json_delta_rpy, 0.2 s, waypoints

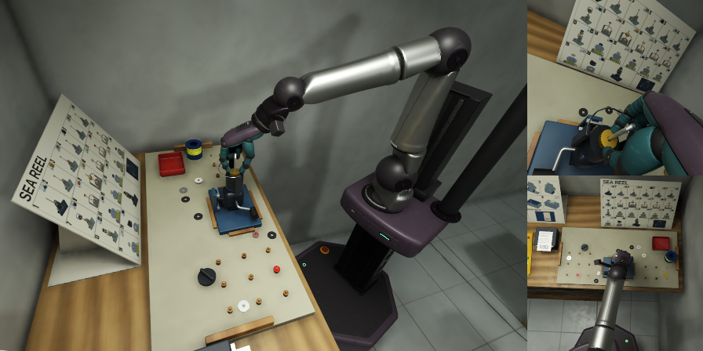R 490 -232 1029, 5 5 -100, 78 -63 1, 8, tips 14 31 123, 15 65 125, 7 43 65, -10 41 58, -21 40 53. Base. Camera 809 232 1484, -52 -57 -64, -79 61 9

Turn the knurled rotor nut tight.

{"arm": {"position": {"x": 1.2, "y": 1.6, "z": 0.0}, "rotation": {"roll": -0.5, "pitch": -0.4, "yaw": -25.5}, "grip": 0.00, "thumb": {"thumb_x": 3.0, "thumb_y": 7.0, "thumb_z": -2.0}, "index": {"index_x": 1.0, "index_y": -9.0, "index_z": -3.0}, "middle": {"middle_x": 0.0, "middle_y": 1.0, "middle_z": -2.0}, "ring": {"ring_x": -0.1, "ring_y": 0.4, "ring_z": -0.6}, "little": {"little_x": 0.1, "little_y": 0.6, "little_z": -1.3}}, "base": {"forward": -0.1, "left": 0.4, "turn_left": 0.0}}
